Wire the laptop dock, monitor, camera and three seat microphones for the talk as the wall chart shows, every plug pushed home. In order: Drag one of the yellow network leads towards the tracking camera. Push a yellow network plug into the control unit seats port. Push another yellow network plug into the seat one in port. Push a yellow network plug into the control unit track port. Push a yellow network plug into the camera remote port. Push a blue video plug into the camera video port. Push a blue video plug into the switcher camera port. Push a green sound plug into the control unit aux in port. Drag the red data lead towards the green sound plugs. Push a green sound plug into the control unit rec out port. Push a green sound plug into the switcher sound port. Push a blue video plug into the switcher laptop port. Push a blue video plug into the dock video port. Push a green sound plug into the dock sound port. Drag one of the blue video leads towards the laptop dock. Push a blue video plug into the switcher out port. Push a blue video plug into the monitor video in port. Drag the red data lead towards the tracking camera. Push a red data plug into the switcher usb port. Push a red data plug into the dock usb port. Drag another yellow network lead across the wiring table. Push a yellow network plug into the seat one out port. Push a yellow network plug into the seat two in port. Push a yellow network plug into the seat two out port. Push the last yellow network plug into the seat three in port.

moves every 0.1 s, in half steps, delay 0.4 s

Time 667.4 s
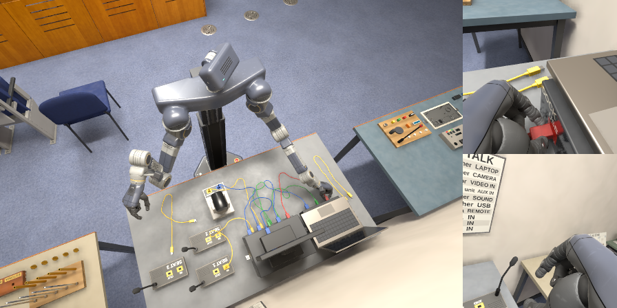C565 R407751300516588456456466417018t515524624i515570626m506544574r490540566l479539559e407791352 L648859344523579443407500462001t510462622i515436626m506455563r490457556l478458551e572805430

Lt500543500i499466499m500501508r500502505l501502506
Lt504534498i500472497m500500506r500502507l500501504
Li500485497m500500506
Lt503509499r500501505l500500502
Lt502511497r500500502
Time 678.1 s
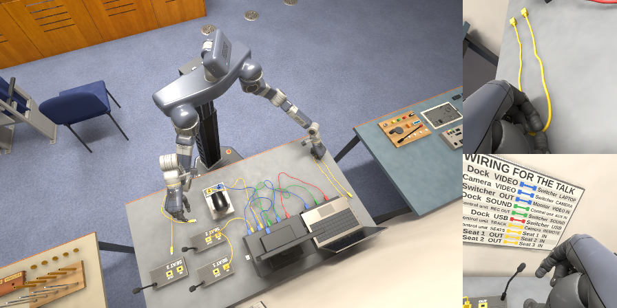C565 R453751297530588464487466407018t515524624i515570626m506544574r490540566l479539559e435791347 L645871420500600499438500578000t517463607i519447608m506456574r490460566l479461560e573797489

Lt500495497i500505497m500500498r500500498l500499498
Lm500500497r500500497l501500497
Li501505497m500500497
Lm500500497r500500497l501500497
Lm500500497r500500497
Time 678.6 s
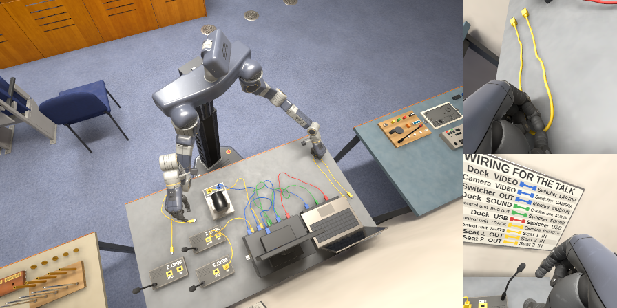C565 R453751297530588464487466407018t515524624i515570626m506544574r490540566l479539559e435791347 L645871420500600499438500578000t517462608i519448609m506456574r490460566l479461560e573797489

Lm500500497l500500498
Lm500500497r500500497l500500498
L498502502t501494496i501506496m500500497
L498494502t501491495i502509495m500500497r500499498l500499498
L498484502t501490494i502509494m500500497r499499498
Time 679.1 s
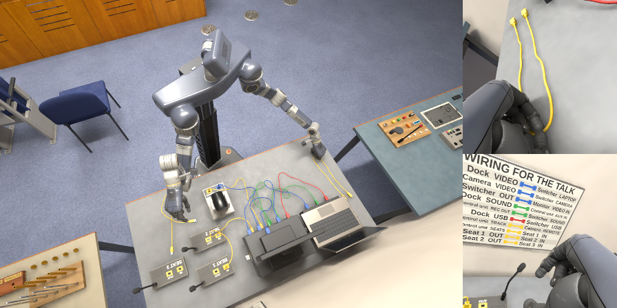C565 R453751297530588464487466407018t515524624i515570626m506544574r490540566l479539559e435791347 L645871420500600499438500578000t517462607i519448608m507456570r490460562l479461556e573797489

L498476502l500499498
L498472502i502509494m500499498r500499498
L498460500r500499498l500499499
L498450500l500499499
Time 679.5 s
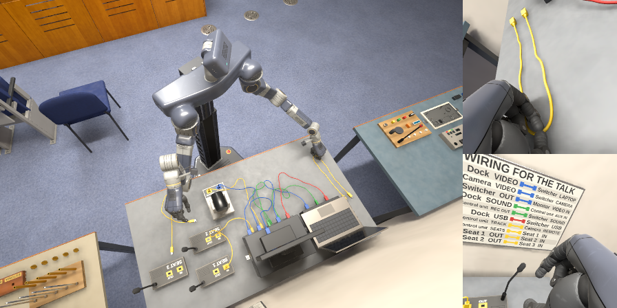C565 R454751297530588464487466407018t515524624i515570626m506544574r490540566l479539559e435791347 L644870420500600500438500578000t517462607i519449608m507456566r491459559l479460553e573797489

L498452502m500500499r500499499
L498460502e509488511
L500476500r500499499
hold
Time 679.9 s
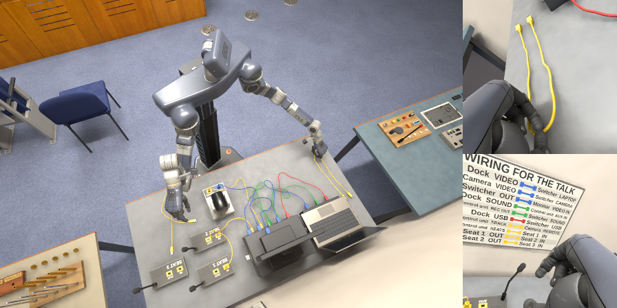C565 R453751297530588464487466407018t515524624i515570626m506544574r490540566l479539559e435791347 L644863420500600500438500578000t518462607i519449608m507455563r490458557l478459552e573797492

hold
hold
L503474492498500498500
L508446481498500496500
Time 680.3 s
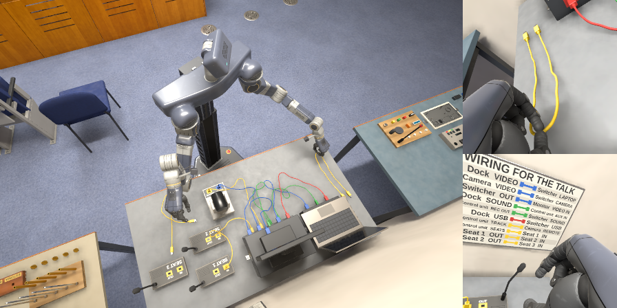C565 R453751297530588464487466407018t515524624i515570626m506544574r490540566l479539559e435791347 L645856420500600500438500578000t518462607i519449608m507455563r490457556l478459551e574795494

L514426471496500494500
L515416467494500495500
L515414465494500495500e530468493
L517412466495500492500e534464493
L517414466495500492500
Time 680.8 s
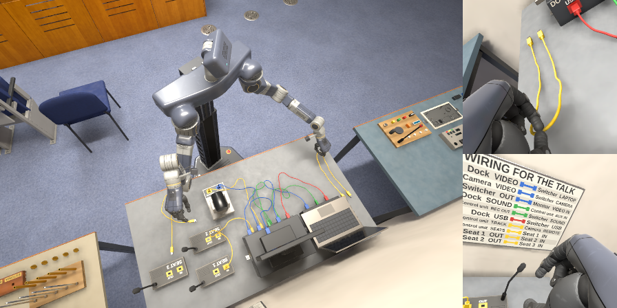C565 R454751297530588464487466407018t515524624i515570626m506544574r490540566l479539559e435791347 L646851418501600499438502578000t518462607i519449608m507455563r490457556l478459551e575793494

L515412467494500495500
L515412467494500495500
L515412467494500495500
L515412467494500495500e529458481
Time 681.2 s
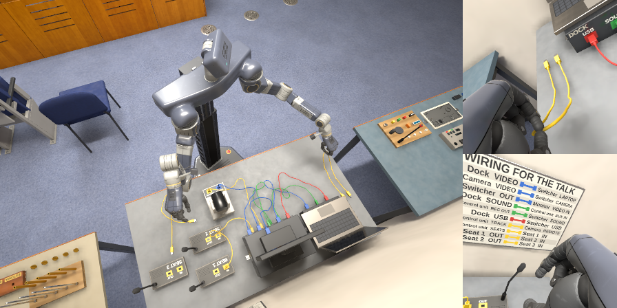C565 R454751297530588464487466407018t515524624i515570626m506544574r490540566l479539559e435791347 L650833410506600495438508578000t518462607i519449608m507455563r490457556l478459551e581787493

L511412469493500493500e527458484
L502410478493500493500e519464492
R498500502 L489408489491500493500e514470501
L476408504491500491500
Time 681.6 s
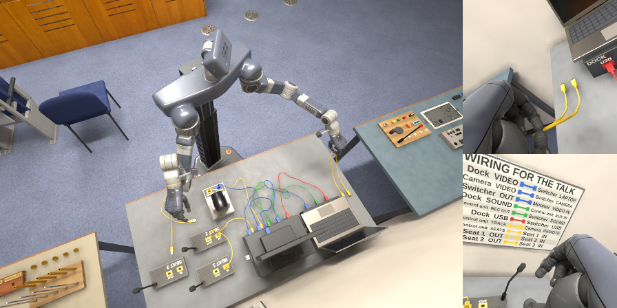C565 R454751297530588464487466407018t515524624i515570626m506544574r490540566l479539559e435791347 L654814402510599490438514577000t518462607i519449608m507455563r490457556l478459551e587780489

L463412515491500491500
L456416520491500493500
L454418522493500493500e499484530
L454418522493500493500e500478528
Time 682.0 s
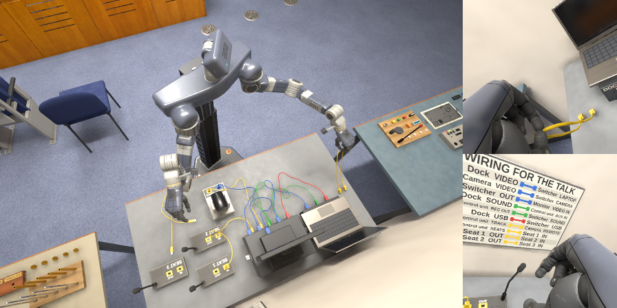C565 R454751297530588464487466407018t515524624i515570626m506544574r490540566l479539559e435791347 L655794396515598485439521577000t518462607i519449608m507455563r490457556l478459551e591772488

L454420522491500493500e500478524
L454418522491500493500
L452418524491502493500
L452418524491502491500
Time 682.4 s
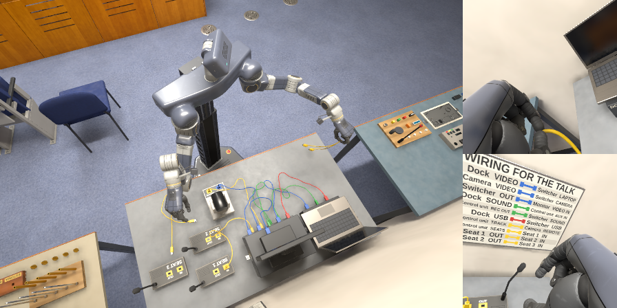C565 R454751297530588464487466407018t515524624i515570626m506544574r490540566l479539559e435791347 L645774400523595479441531575000t518462607i519449608m507455563r490457556l478459551e591768496

L454420524493500491500e503468516
L454418522493500493500e505462516
L452418522491500493500e503462516
L452418522491500493500
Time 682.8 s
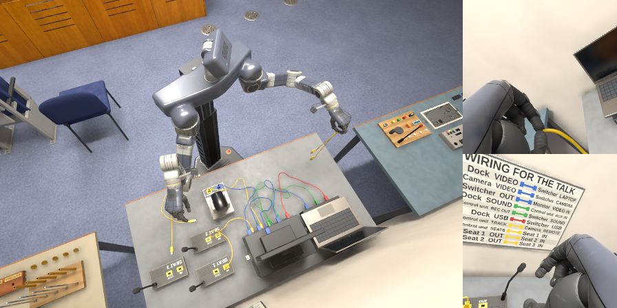C565 R454751297530588464487466407018t515524624i515570626m506544574r490540566l479539559e435791347 L637758404527592473443538573000t518462607i519449608m507455563r490457556l478459551e591765499

L454420522493500493500
L454420524493500493500
L454422522491500493500
L461436517493500493500e501460508
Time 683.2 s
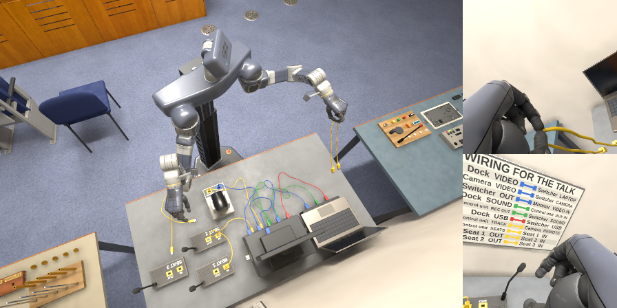C565 R454751297530588464487466407018t515524624i515570626m506544574r490540566l479539559e435791347 L626738409534588467446547570000t518462607i519449608m507455563r490457556l478459551e591756504

L473454514496500494500
L485474509
hold
hold
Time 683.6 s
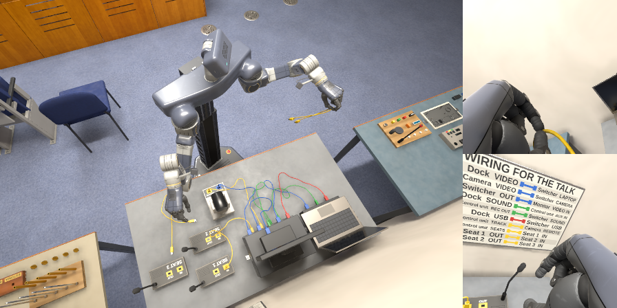C565 R454751297530588464487466407018t515524624i515570626m506544574r490540566l479539559e435791347 L617723413539584463449553567000t518462607i519449608m507455563r490457556l478459551e592750505

hold
hold
hold
hold
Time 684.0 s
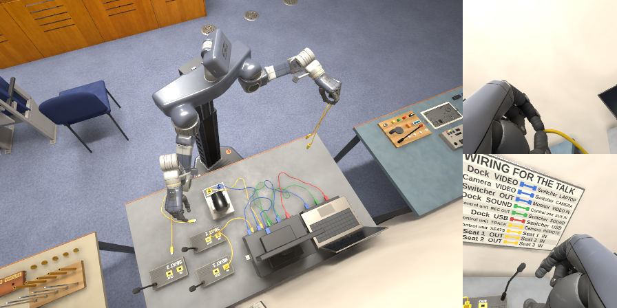C565 R453751297530588464487466407018t515524624i515570626m506544574r490540566l479539559e435791347 L614716415541582461450556566000t518462607i519449608m507455563r490457556l478459551e592745506

B500498497
B499495490
B497490480
B495486471
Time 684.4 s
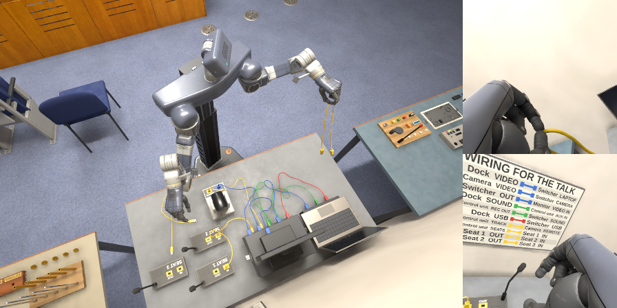C565 R454751297530588464487466407018t515524624i515570626m506544574r490540566l479539559e435791347 L614717415541583461450556566000t518462607i519449608m507455563r490457556l478459551e592745506

B493481462
B492477454
B490474446
B489471439
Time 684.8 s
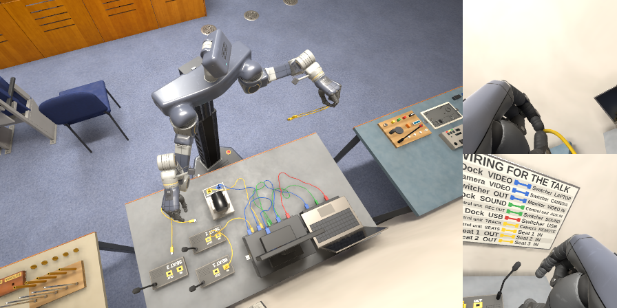C565 R448751297528588463485466407018t515524624i515570626m506544574r490540566l479539559e430791347 L612717410539583460452556568000t518462607i519449608m507455563r490457556l478459551e591745501

B488468433
B487466429
B486464425
B485462421
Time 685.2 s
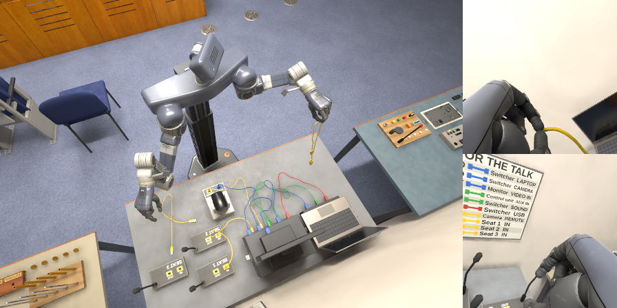C565 R417751298523588460472466410018t515524624i515570626m506544574r490540566l479539559e407791350 L594717388534583455462556574000t518462607i519449608m507455563r490457556l478459551e587745481

B485461419
B485461419
B485462419
B485462420
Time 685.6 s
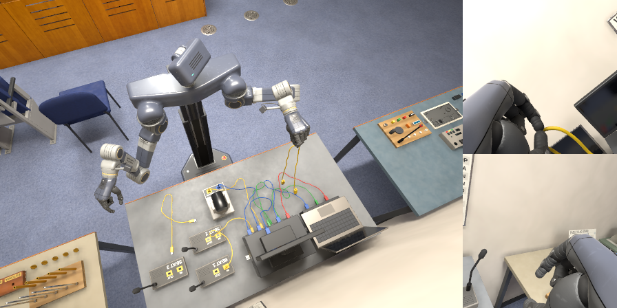C565 R364751310513588455451466419018t515524624i515570626m506544574r490540566l479539559e362791366 L558717354522583448481556581000t518462607i519449608m507455563r490457556l478459551e571745443

B485463423
B486465427
B487467432
B489470437
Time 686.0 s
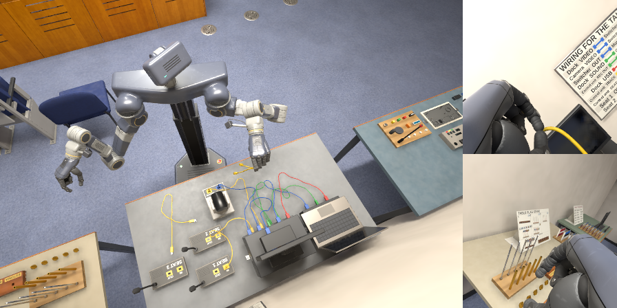C565 R320751332503588453435466432018t515524624i515570626m506544574r490540566l479539559e335791383 L519717333510583445499556583000t518462607i519449608m507455563r490457556l478459551e555745420

B490473443
B491477451
B493480459
B495484467
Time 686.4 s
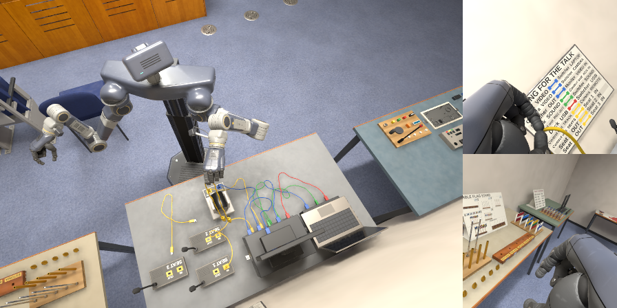C565 R281751364493588454421466448018t515524624i515570626m506544574r490540566l479539559e307791410 L475717320498583444517556581000t518462607i519449608m507455563r490457556l478459551e530745397

B496488476
B498493486
hold
hold
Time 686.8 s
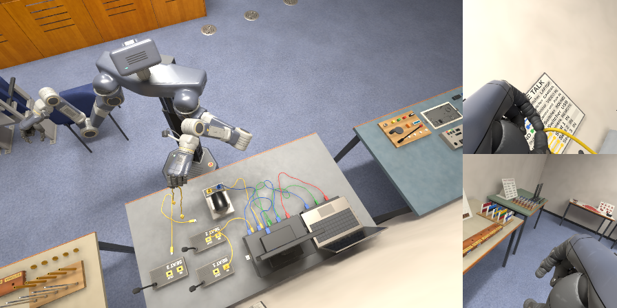C565 R258751392485588456414466462018t515524624i515570626m506544574r490540566l479539559e290791435 L442716317488583445530556577000t518462607i519449608m507455563r490457556l478459551e507745383

hold
hold
hold
hold
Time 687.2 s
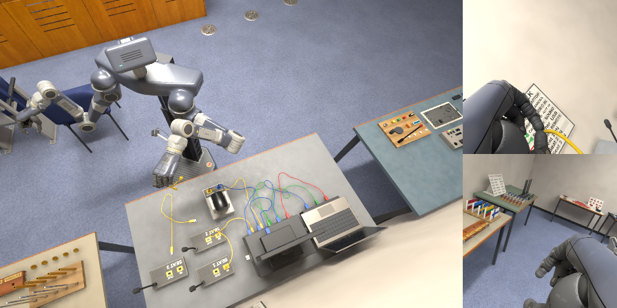C565 R253751399484588456413466465018t515524624i515570626m506544574r490540566l479539559e288791439 L434716318487583445533556576000t518462607i519449608m507455563r490457556l478459551e503745381

hold
hold
hold
hold
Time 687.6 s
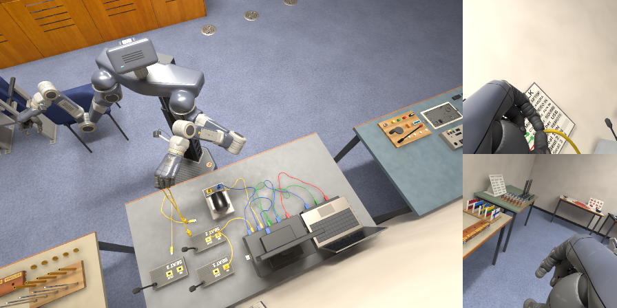C565 R254751398483588456413466465018t515524624i515570626m506544574r490540566l479539559e288791439 L435717317486583445533556576000t518462607i519449608m507455563r490457556l478459551e503745381

hold
hold
hold
hold
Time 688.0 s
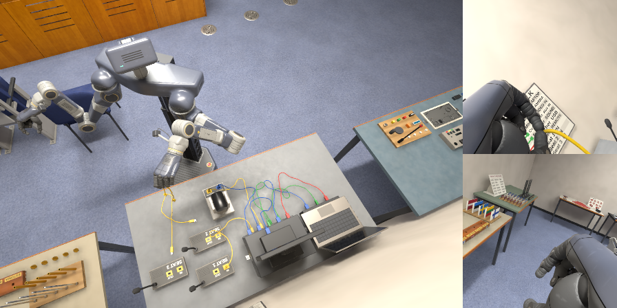C565 R254751398483588456413466465018t515524624i515570626m506544574r490540566l479539559e288791439 L435717317486583445533556576000t518462607i519449608m507455563r490457556l478459551e503745381

hold
hold
hold
hold
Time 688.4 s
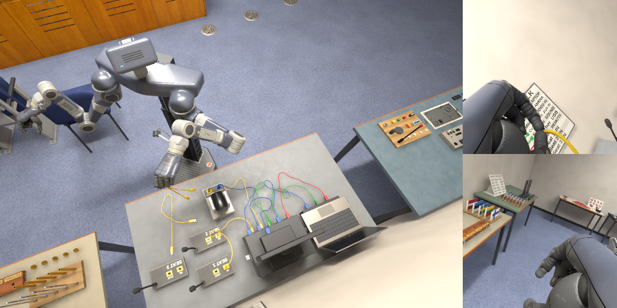C565 R254751398483588456413466465018t515524624i515570626m506544574r490540566l479539559e288791439 L435717317486583445533556576000t518462607i519449608m507455563r490457556l478459551e503745381

hold
hold
hold
hold
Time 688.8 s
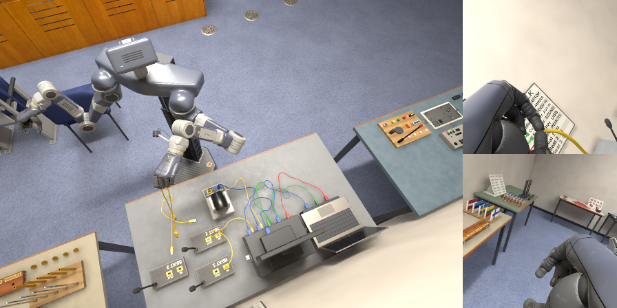C565 R254751398483588456413466465018t515524624i515570626m506544574r490540566l479539559e288791439 L435717317486583445533556576000t518462607i519449608m507455563r490457556l478459551e503745381

hold
hold
hold
hold
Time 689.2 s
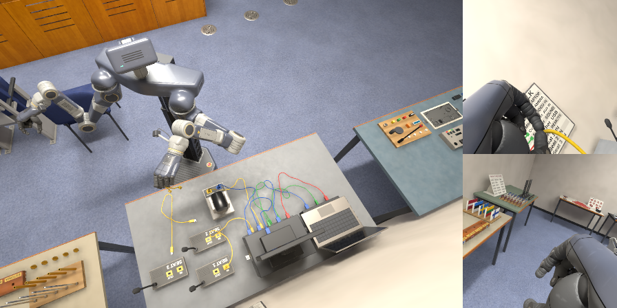C565 R254751398483588456413466465018t515524624i515570626m506544574r490540566l479539559e288791439 L435717317486583445533556576000t518462607i519449608m507455563r490457556l478459551e503745381

hold
hold
hold
hold
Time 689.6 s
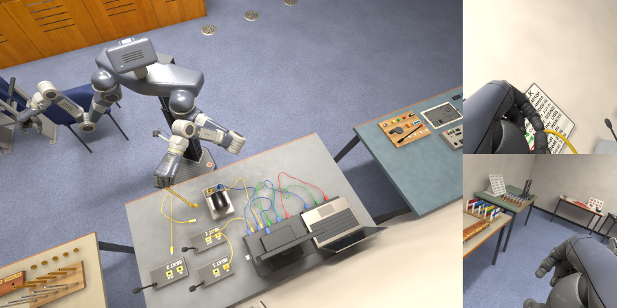C565 R254751398483588456413466465018t515524624i515570626m506544574r490540566l479539559e288791439 L435717317486583445533556576000t518462607i519449608m507455563r490457556l478459551e503745381

hold
hold
hold
hold
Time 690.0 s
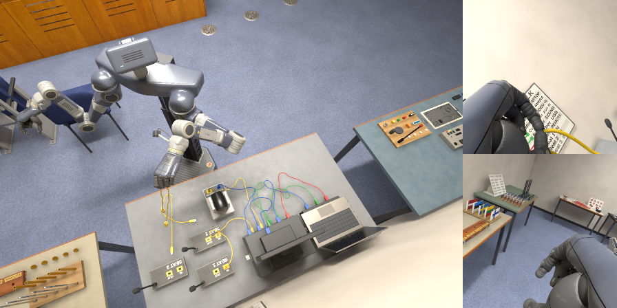C565 R254751398483588456413466465018t515524624i515570626m506544574r490540566l479539559e288791439 L435717317486583445533556576000t518462607i519449608m507455563r490457556l478459551e503745381

hold
hold
hold
hold
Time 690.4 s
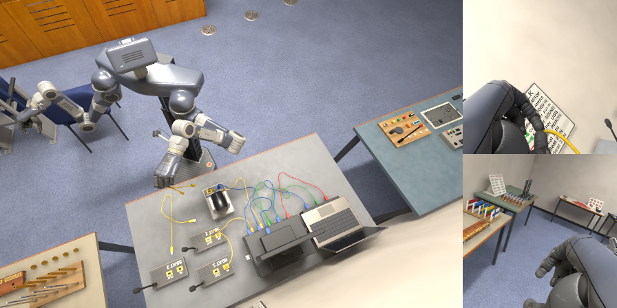C565 R254751398483588456413466465018t515524624i515570626m506544574r490540566l479539559e288791439 L435717317486583445533556576000t518462607i519449608m507455563r490457556l478459551e503745381

hold
hold
hold
hold
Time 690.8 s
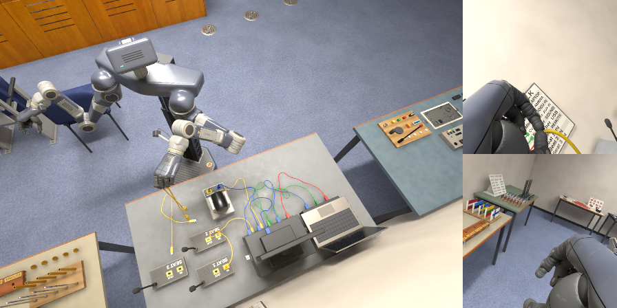C565 R254751398483588456413466465018t515524624i515570626m506544574r490540566l479539559e288791439 L435717317486583445533556576000t518462607i519449608m507455563r490457556l478459551e503745381

hold
hold
hold
hold
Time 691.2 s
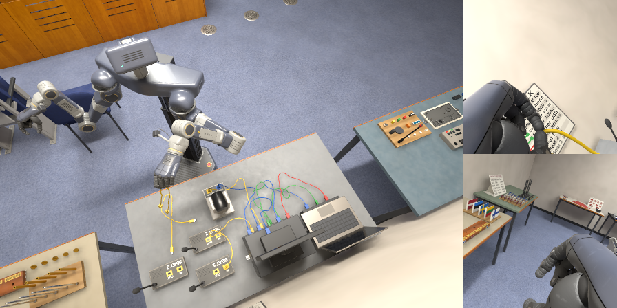C565 R254751398483588456413466465018t515524624i515570626m506544574r490540566l479539559e288791439 L435717317486583445533556576000t518462607i519449608m507455563r490457556l478459551e503745381

hold
hold
hold
hold
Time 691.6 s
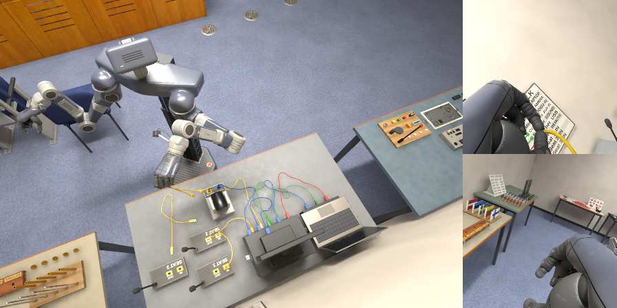C565 R254751398483588456413466465018t515524624i515570626m506544574r490540566l479539559e288791439 L435717317486583445533556576000t518462607i519449608m507455563r490457556l478459551e503745381

hold
hold
hold
hold
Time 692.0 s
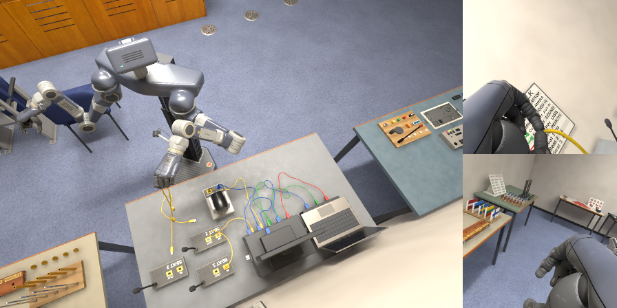C565 R254751398483588456413466465018t515524624i515570626m506544574r490540566l479539559e288791439 L435717317486583445533556576000t518462607i519449608m507455563r490457556l478459551e503745381

hold
hold
hold
hold
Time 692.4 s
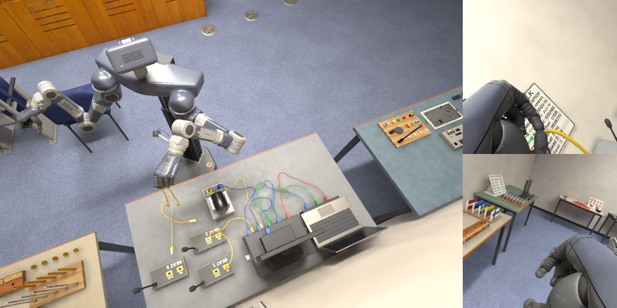C565 R254751398483588456413466465018t515524624i515570626m506544574r490540566l479539559e288791439 L435717317486583445533556576000t518462607i519449608m507455563r490457556l478459551e503745381

hold
hold
hold
hold
